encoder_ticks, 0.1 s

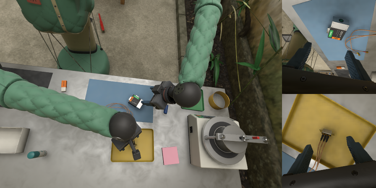R joints 93 -13 -89 57 -96 78 -146, 847 417 58, 22 16 -96, 60 -80 0, 72. L joints -41 111 39 100 133 -90 75, 655 506 126, -29 -41 -86, 82 -58 0, 72. Torso joints 458. Camera 852 374 693, -33 16 -93, 7 99 14
3107,1895,1031,2691,950,2935,385,72,1578,3308,2489,3184,3567,1022,2905,72,458

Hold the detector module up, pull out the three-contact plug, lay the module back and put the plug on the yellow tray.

3126,1906,1060,2713,952,2967,393,72,1578,3308,2489,3184,3567,1022,2905,72,458
